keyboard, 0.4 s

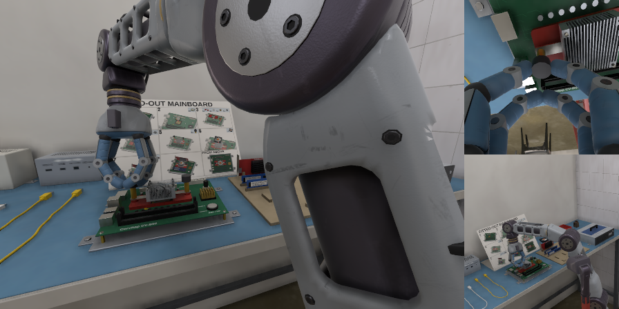R -211 133 349, 3 98 -20, 99 -1 11, 16, tips 18 -16 146, 18 16 146, -18 7 143, -18 -5 143. Base. Head -19 12. Camera 214, 0 22 98, 100 0 0

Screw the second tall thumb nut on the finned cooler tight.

> a9 w3 e31 x15 thumb 0 -1 1 middle 0 1 0 ring 0 -1 0
